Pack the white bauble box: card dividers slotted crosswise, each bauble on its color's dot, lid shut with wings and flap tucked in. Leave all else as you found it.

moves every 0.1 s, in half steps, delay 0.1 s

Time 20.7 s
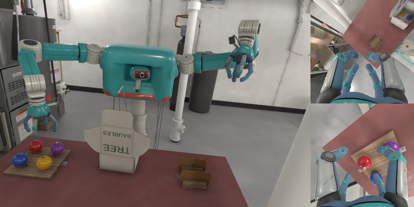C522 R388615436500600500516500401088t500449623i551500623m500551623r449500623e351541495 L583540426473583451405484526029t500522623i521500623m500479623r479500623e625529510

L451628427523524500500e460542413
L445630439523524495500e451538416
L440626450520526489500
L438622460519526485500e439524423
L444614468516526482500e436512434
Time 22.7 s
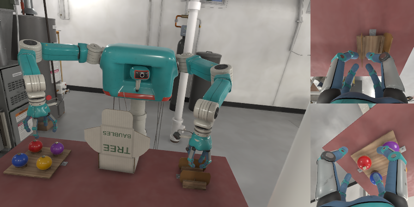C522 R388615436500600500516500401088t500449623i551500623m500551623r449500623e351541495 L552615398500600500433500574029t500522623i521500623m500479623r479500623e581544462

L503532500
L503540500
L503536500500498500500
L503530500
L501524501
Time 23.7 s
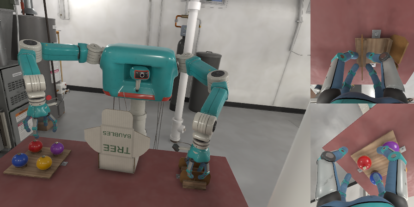C522 R388615436500600500516500401088t500449623i551500623m500551623r449500623e351541495 L552628398500600500432500574029t500522623i521500623m500479623r479500623e579551462

Lt500495500i496500500m500504500r504500500
hold
Lt500495500i495500500m500505500r505500500
L501498501t500495500i495500500m500505500r505500500
Lt500495500i495500500m500505500r505500500
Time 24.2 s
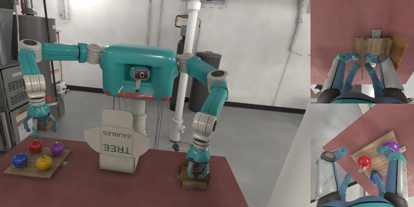C522 R388615436500600500516500401088t500449623i551500623m500551623r449500623e351541495 L552628398500600500432500574021t500517623i518500623m500482623r482500623e579551462

Lt500495500i495500500m500505500r505500500
Lt500495500i495500500m500505500r505500500
Lt500495500i495500500m500505500r505500500
Lt500495500i495500500m500505500r505500500
Lt500499500m500506500r505500500
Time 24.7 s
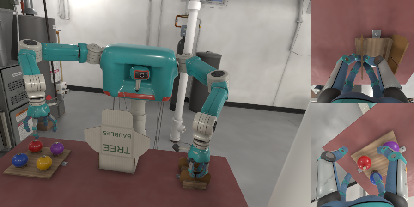C522 R388615436500600500516500401088t500449623i551500623m500551623r449500623e351541495 L552628398500600500432500574008t500510624i511500623m500489623r489500623e579551462

Lt500498499i498500499m500502499r502500499
Lt500494497i493500496m500507496r507500496
Lt500490494i487500492m500512492r512500492
Lt500488493i484500490m500516490r515500490
Li485500491m500515491r514500491
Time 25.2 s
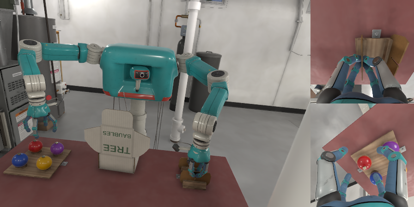C522 R388615436500600500516500401088t500449623i551500623m500551623r449500623e351541495 L552628398500600500432500574004t500508623i509500623m500491623r492500623e579551462

Lt500490494r513500492
Li486500492m500514492
hold
hold
L499478501
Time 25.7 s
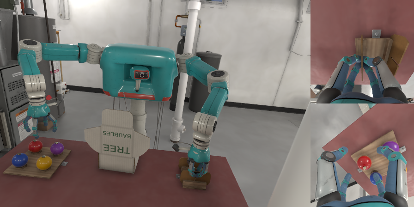C522 R388615436500600500516500401088t500449623i551500623m500551623r449500623e351541495 L552628398500600500432500574002t500507623i509500623m500492623r492500622e579551462

L500458503
L501448507500494500500
L503446514500486500500
L501442521500478500500
L500444528500470500500
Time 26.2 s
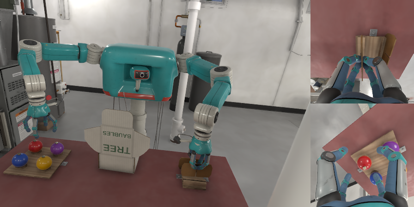C522 R388615436500600500516500401088t500449623i551500623m500551623r449500623e351541495 L553618399500600500429500570002t500507623i509500623m500492623r492500622e582545463

L501460527500466500500
L501480521500464500500
L501492516500464500500
L501496516500466500500
L501498516500466500500
